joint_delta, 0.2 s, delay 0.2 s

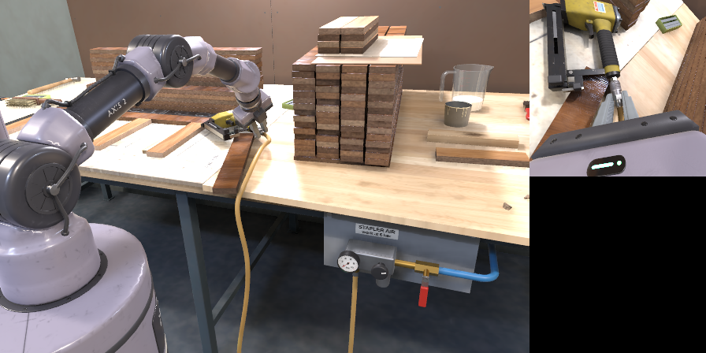R joints -41 67 48 8 35 98, 599 549 819, 35 50 -79, 89 9 45, 19. Torso joints 17. Camera 154 -618 1259, 32 84 -43, 92 -39 -6

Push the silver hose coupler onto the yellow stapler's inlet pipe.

R484435632447402593481
